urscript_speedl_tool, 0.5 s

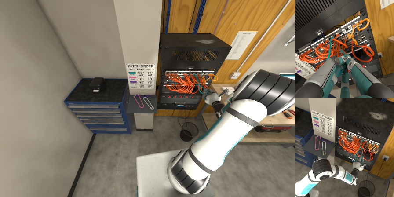R 473 534 599, -3 5 100, 13 99 -5, 3, tips 0 -3 147, 7 1 150, 6 10 152, -7 13 149, -7 1 150. Base. Camera 1813, 0 73 69, 100 0 0

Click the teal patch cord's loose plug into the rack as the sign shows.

speedl(in_tool([-0.025, 0.004, -0.004, 0.16, 0.36, -0.72]), a=5)
rq_move(162)
set_thumb([0.000, 0.000, 0.000])
set_index([0.000, 0.000, 0.000])
set_middle([0.000, 0.000, 0.000])
set_ring([0.000, 0.000, 0.000])
set_little([0.000, 0.000, 0.000])
set_base([0.000, 0.000, 0.000])
